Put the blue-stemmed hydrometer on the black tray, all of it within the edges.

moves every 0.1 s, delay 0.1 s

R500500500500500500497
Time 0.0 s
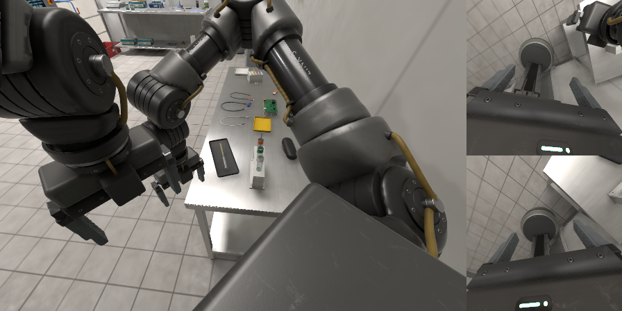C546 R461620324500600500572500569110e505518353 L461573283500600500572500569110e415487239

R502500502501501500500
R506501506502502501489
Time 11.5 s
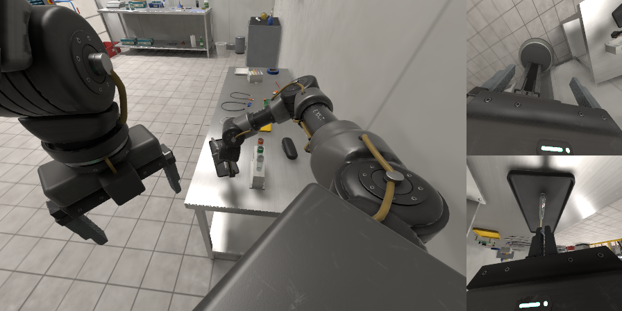C546 R484665401485576563409515461005e546573369 L461573283500600500572500569110e415487239

R491519499500512512500
R492515499500510510500
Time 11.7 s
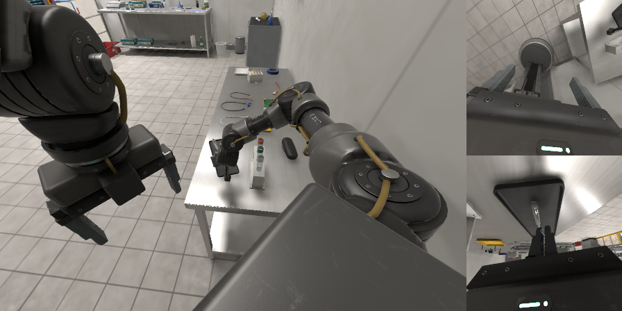C546 R482669401485575565405507469005e544577368 L461573283500600500572500569110e415487239

R494511499500507507500
R496507499500504505500
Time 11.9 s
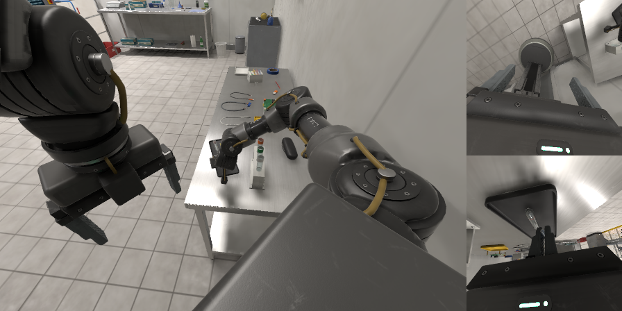C546 R481671401484574565404503474005e544578368 L461573283500600500572500569110e415487239

hold
hold
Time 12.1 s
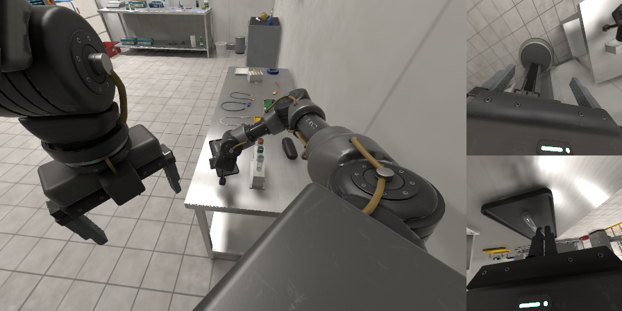C546 R480672401484574566403500476005e543580368 L461573283500600500572500569110e415487239

R500499500500500500500
hold
R500500500
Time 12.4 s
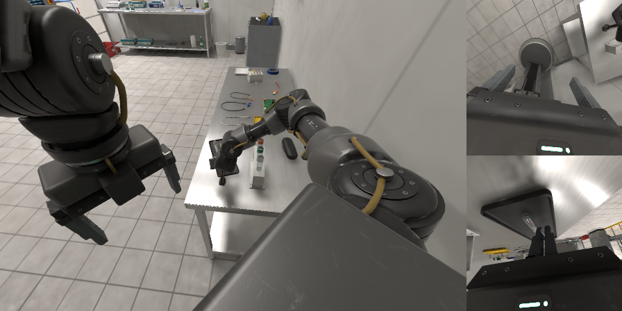C546 R480672401484574566403500476005e543580368 L461573283500600500572500569110e415487239

hold
hold
R500503499
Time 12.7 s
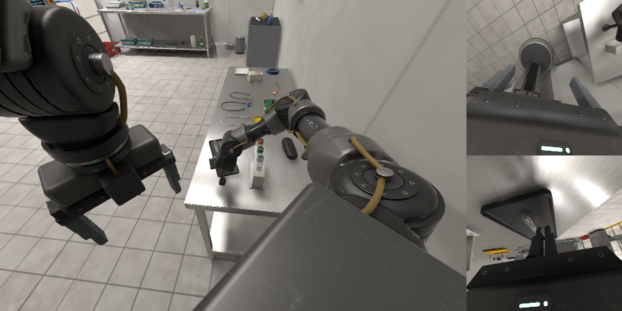C546 R481672401484574566403500476005e543580368 L461573283500600500572500569110e415487239

R500507499499501499500
R499512499498501499500
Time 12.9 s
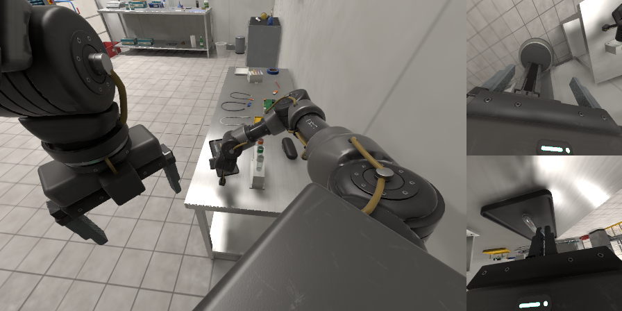C546 R480674401484574565403500476005e543581367 L461573283500600500572500569110e415487239

R499513499498500499500
R499511499498500500500
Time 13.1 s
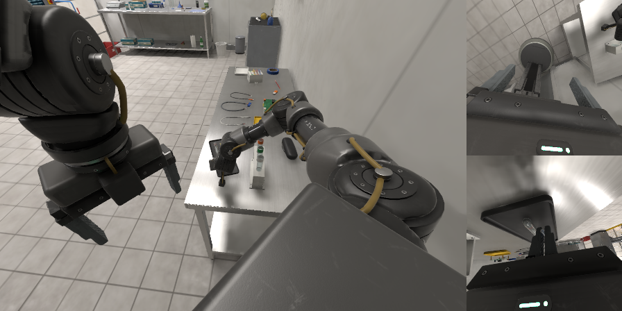C546 R480676401485575564403500477005e541582367 L461573283500600500572500569110e415487239

R500507500e496502499
Re497499500
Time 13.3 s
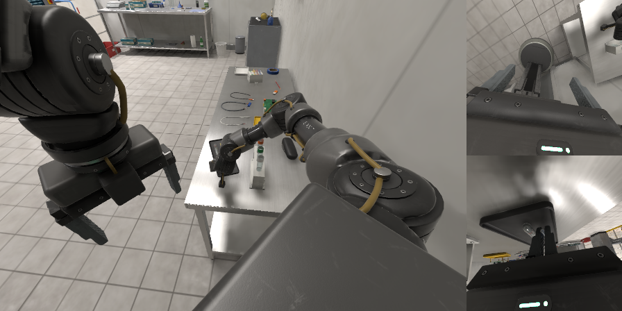C546 R480678401485575564403500477005e541583367 L461573283500600500572500569110e415487239

hold
hold
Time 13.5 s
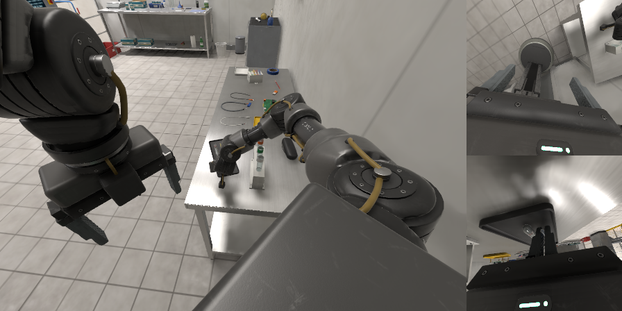C546 R480678401485575564403500477005e540582367 L461573283500600500572500569110e415487239

R500501500499500500511
hold
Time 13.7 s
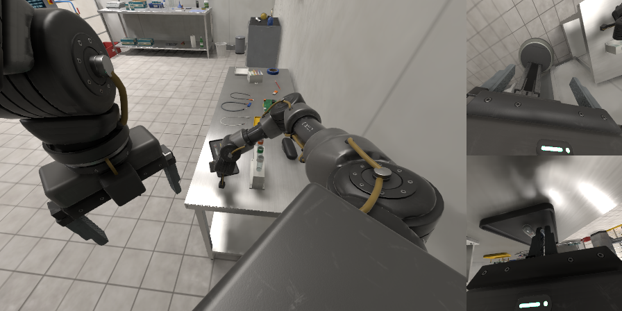C546 R480678401485575564403500477005e541582367 L461573283500600500572500569110e415487239

hold
R500500500
